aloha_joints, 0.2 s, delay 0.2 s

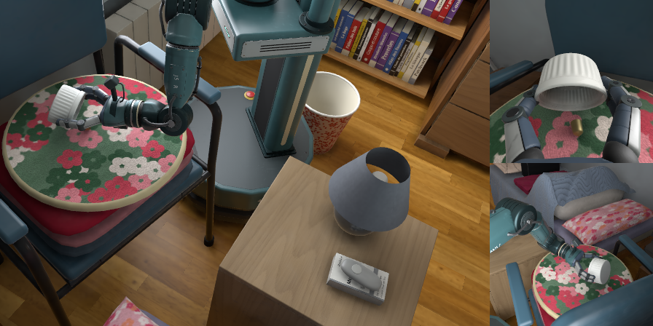R joints -2 -68 78 72 -84 86 -116, 541 270 737, 91 -39 -11, -40 -91 -5, 79, tips 0 -49 122, 10 44 123, -10 46 123. Torso joints 513. Camera 474 1007 1468, -28 -56 -78, -95 28 14
[-0.028, -1.182, 1.367, 1.264, -1.474, 1.497, -2.027, 0.75, 0.000, -0.049, 0.122, 0.010, 0.044, 0.123, -0.010, 0.046, 0.123, 0.513]

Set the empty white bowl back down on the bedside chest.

[-0.067, -1.176, 1.192, 1.250, -1.221, 1.416, -2.082, 0.61, 0.000, -0.011, 0.118, 0.010, 0.013, 0.119, -0.010, 0.014, 0.119, 0.513]
